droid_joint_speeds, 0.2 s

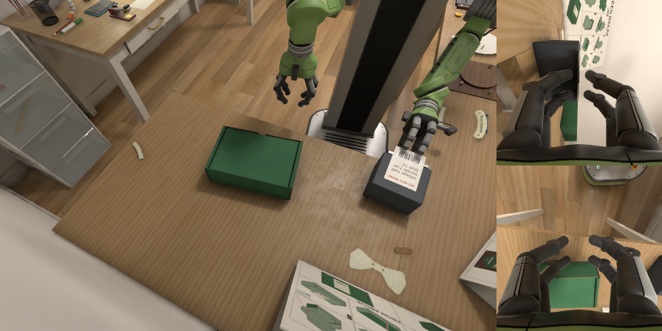R joints 12 -31 76 67 121 147 20, 429 -269 924, 0 0 -100, 0 100 0, 30, tips 18 -23 146, 18 23 147, -18 23 146, -18 -23 146. L joints -22 -17 -8 96 20 23 149, 504 64 875, 97 -24 0, 0 0 100, 17, tips 18 16 147, 18 -18 147, -18 -17 147, -18 15 147. Torso joints 747. Base. Camera 992 -200 1463, -48 -20 -85, -30 95 -6

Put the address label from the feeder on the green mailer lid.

[0.00, 0.00, 0.00, 0.00, 0.00, 0.00, 0.00, 0.76, 0.000, 0.000, 0.000, 0.000, 0.000, 0.000, 0.000, 0.000, 0.000, 0.000, 0.000, 0.000, 0.02, 0.03, 0.00, -0.03, -0.05, -0.02, 0.05, 0.93, 0.000, -0.016, 0.000, 0.000, 0.014, 0.000, 0.000, 0.014, 0.000, 0.000, -0.017, 0.000, 0.000, 0.000, 0.000, 0.00]
